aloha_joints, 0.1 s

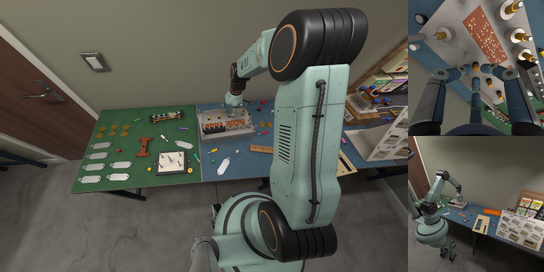R joints -1 36 96 0 44 -118, 525 10 107, -1 0 -100, -48 88 1, 21, tips 0 -18 146, 16 9 146, -16 9 146. Torso joints 318. Base. Head -5 60. Camera 35 204 713, 50 -4 -87, -9 -100 0
[-0.017, 0.633, 1.684, 0.005, 0.760, -2.053, 0.15, 0.000, -0.018, 0.146, 0.016, 0.009, 0.146, -0.016, 0.009, 0.146, 0.318, 0.000, 0.000, 0.000, -0.087, 1.049]

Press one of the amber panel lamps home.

[-0.017, 0.623, 1.681, 0.005, 0.774, -2.054, 0.09, 0.000, -0.014, 0.146, 0.012, 0.007, 0.146, -0.013, 0.007, 0.146, 0.318, 0.000, 0.000, 0.000, -0.090, 1.046]
